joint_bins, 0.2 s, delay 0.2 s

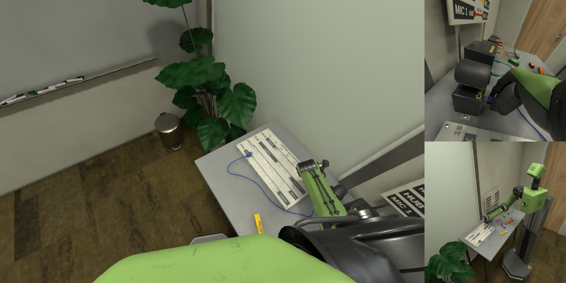R joints 2 29 60 -96 163, 248 -517 36, 2 -32 -95, -97 -23 6, 10, tips 12 34 124, 23 58 125, 6 60 125, -10 43 56. Torso joints 932. Base. Head -9 57. Camera 119 -10 845, 53 -8 -84, -15 -99 0

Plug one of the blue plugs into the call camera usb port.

123 128 135 130 125 0 127 127 129 128 128 128 128 128 128 128 128 128 128 128 128 128 128 128
